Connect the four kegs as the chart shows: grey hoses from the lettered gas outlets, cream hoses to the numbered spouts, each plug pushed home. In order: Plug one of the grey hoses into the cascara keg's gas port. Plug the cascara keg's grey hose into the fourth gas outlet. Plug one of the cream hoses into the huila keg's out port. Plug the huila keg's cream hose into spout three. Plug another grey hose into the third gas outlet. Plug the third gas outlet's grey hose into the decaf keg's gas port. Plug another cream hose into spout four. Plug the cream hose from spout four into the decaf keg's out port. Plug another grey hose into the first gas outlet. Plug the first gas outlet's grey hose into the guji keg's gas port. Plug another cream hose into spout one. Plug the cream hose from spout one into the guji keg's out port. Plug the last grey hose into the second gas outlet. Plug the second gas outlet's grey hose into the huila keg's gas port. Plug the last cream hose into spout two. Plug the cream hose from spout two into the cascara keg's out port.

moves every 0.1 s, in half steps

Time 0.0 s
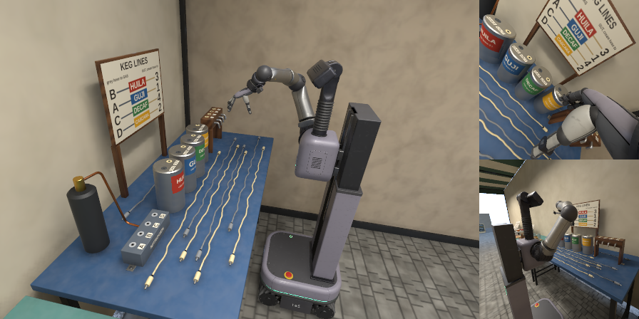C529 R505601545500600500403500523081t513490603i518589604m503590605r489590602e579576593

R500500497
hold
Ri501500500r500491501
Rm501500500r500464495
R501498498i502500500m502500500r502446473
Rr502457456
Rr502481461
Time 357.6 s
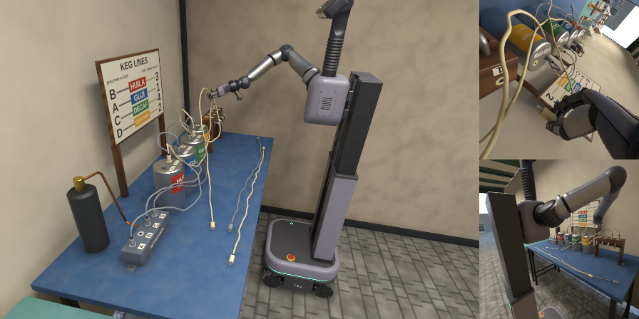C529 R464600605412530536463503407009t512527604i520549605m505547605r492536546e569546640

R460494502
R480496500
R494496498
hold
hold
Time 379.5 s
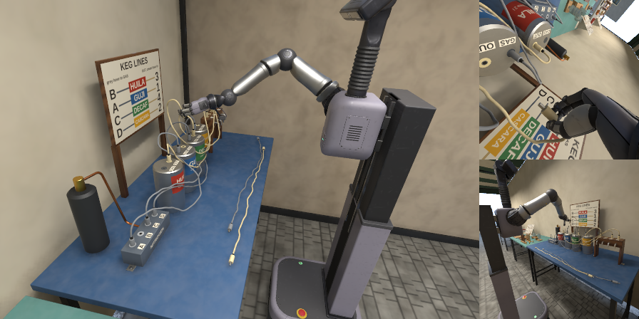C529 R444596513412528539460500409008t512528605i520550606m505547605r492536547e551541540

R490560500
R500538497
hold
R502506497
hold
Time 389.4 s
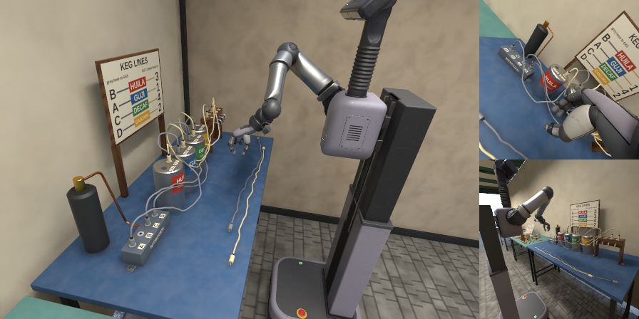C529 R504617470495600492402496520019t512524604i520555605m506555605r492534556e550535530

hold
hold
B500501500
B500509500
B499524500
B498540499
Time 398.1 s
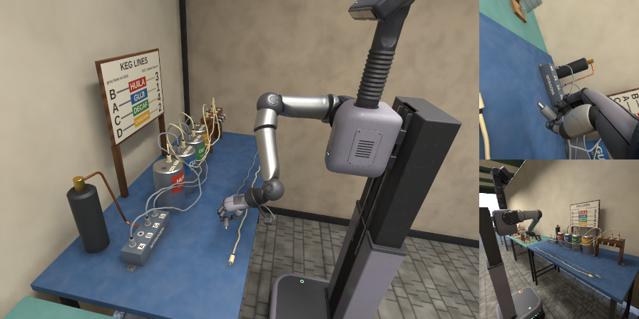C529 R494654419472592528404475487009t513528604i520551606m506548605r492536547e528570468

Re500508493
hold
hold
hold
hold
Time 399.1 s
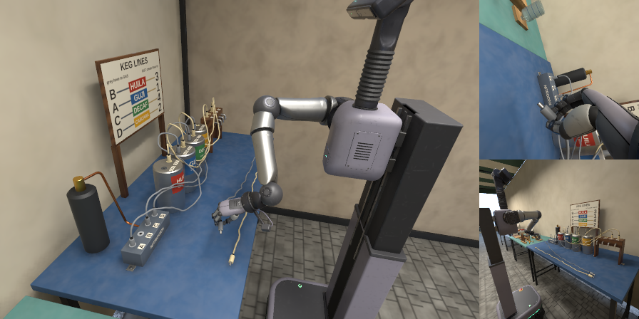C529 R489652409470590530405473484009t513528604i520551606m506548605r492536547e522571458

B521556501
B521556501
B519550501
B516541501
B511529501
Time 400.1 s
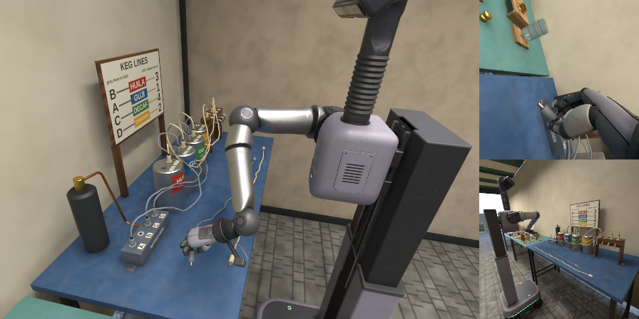C529 R471652381470590530405474483009t513528604i520551606m506548605r492536547e505571431

hold
hold
hold
R494494511500494500500
R483488522498484499500
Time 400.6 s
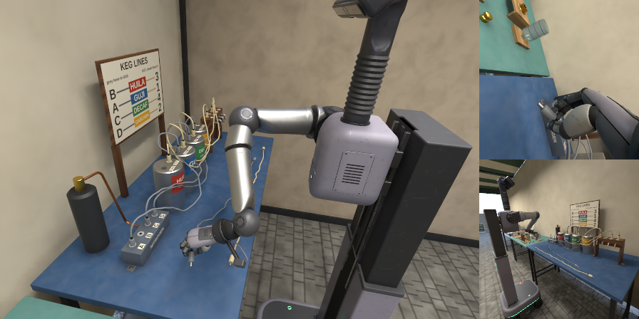C529 R471652380470590530405474483009t513528604i520551606m506548605r492536547e505571431

R463478548498470496500
R448468571496456495500
R436460590496444495500
R430454598496438495500
R428450601498434493500
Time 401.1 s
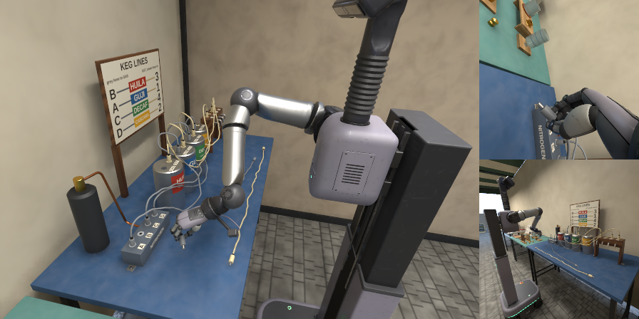C529 R461647393465592519413475457009t513528604i520551606m506548605r492536547e506560449

R426452600498434493500
R429456592504438498500
R433464577512448507500
R437476552524460521500e513500535
R441486531534472531500
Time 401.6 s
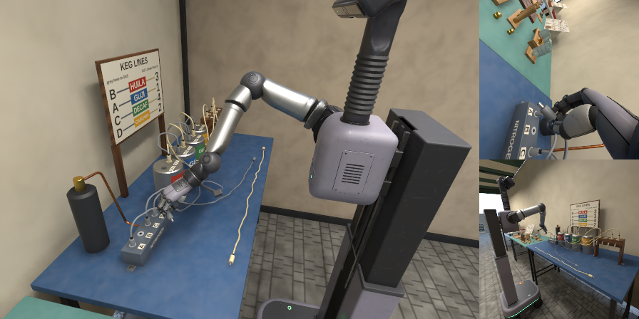C529 R447639410459591509436478427009t513528604i520551606m506548605r492536547e513553467

R443494515540482540500
R444498505545486547500
R445500503545488550500
R446500501547488551500
R446500501547490551500e480530454
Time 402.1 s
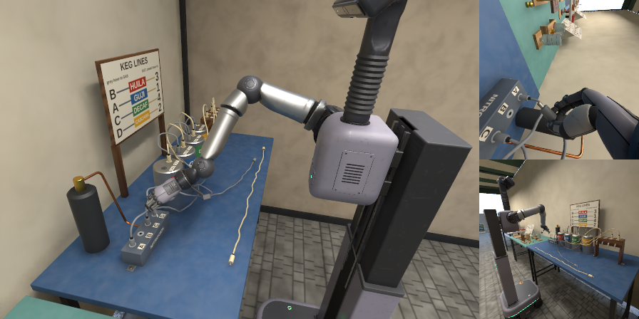C529 R435638413434570527450485415009t513528604i520551606m506548605r492536547e510556461

R445502503547490551500e480538454
R445502503545490550500e481542455
R449502504542490547500
R459500501534492538500
R470500500525494529500
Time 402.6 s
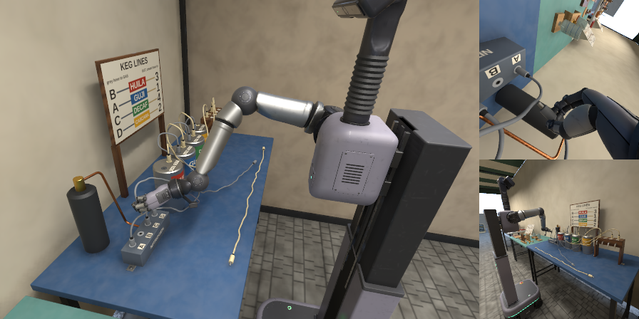C529 R424637415415537538458497409009t513528604i520551606m506548605r492536547e506563453

hold
R493500500508498509500
hold
hold
hold
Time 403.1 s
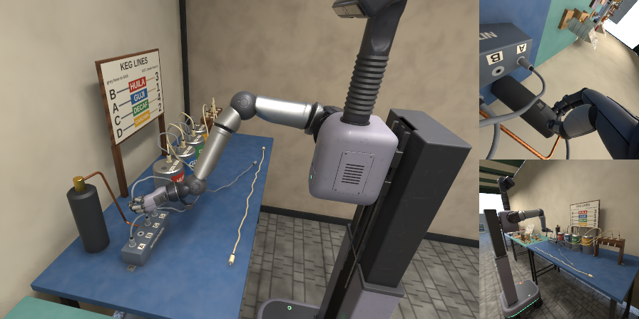C529 R422637415412528539460500408009t513528604i520551606m506548605r492536547e505566450

hold
R504522498504500505500
R505546496507500510500
R509576495511498516500
R510594493514498518500
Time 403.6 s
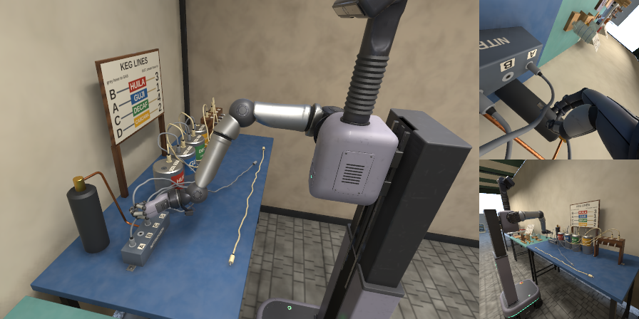C529 R422644415411522539460501408009t513528604i520551606m506548605r492536547e505571449

R513596493513498520500
R513588493512500517500
R510566493509500512500
R506546495505500506500
R505530494
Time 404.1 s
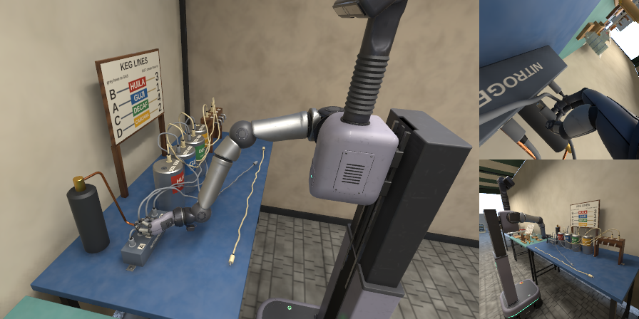C529 R424658414409511540460503408009t513527604i519550605m506547605r492536547e505587443

R502522494
R501516496
R501516496
R500514497
R500514497
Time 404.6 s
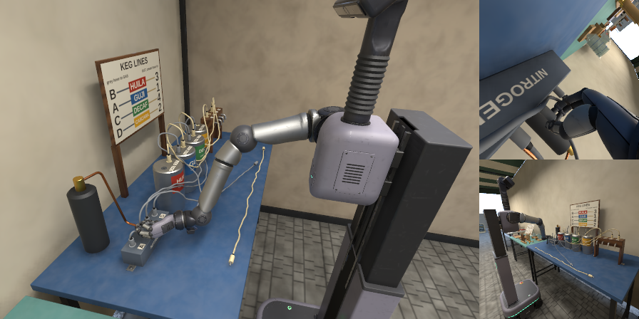C529 R424660414409510540460503408009t513527604i519550605m506547605r492536547e506591442

hold
hold
hold
hold
hold
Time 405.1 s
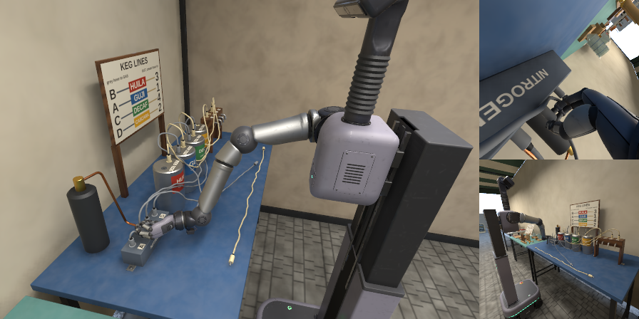C529 R424661414409510540460503408009t512527604i519550605m505547605r492536547e506591442

R501502496
R501494496e498492509
R501490496
R500486497
R501488498
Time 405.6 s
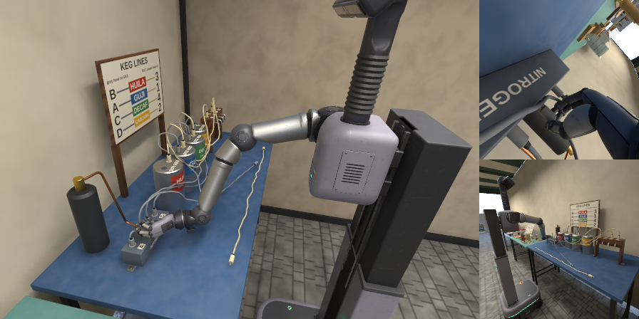C529 R424659414409511540460503408009t513527604i519550605m506547605r492536547e506590443

hold
hold
R500498497
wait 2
R498502496499500502500
R497506498496500502500
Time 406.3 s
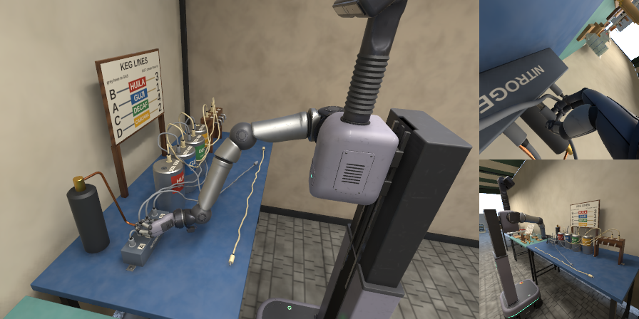C529 R424659414409511540460503408009t513527604i519550605m506547605r492536547e506589443

R498510496
R498510496
R498512496
R500514497
R500514497
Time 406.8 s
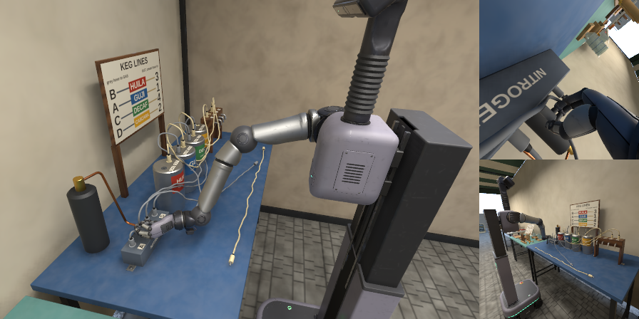C529 R424660414409511540460501408009t513527604i519550605m506547605r492536547e506592443

R500512497
R501510498
hold
hold
hold
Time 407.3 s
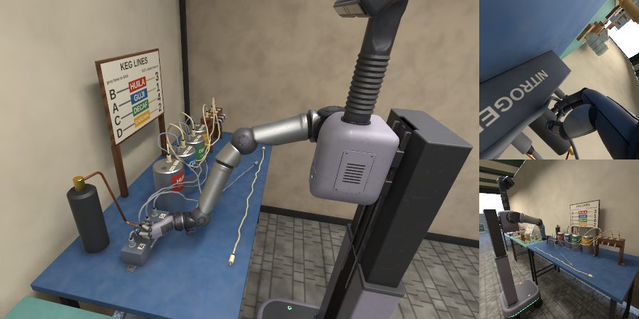C529 R424661414409510540460501408009t513527605i519550605m505546605r492536547e507593442

hold
R500512497
R500516497
hold
hold
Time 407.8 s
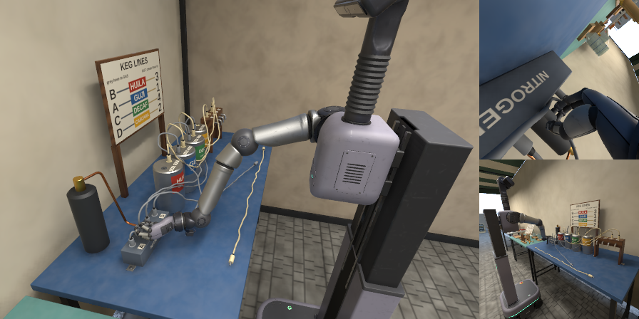C529 R423662414409510540460500408009t512527604i519550605m505546605r492536547e507594442

hold
R501512498
hold
hold
R502518501496500499500t503520493i499491497m499493496
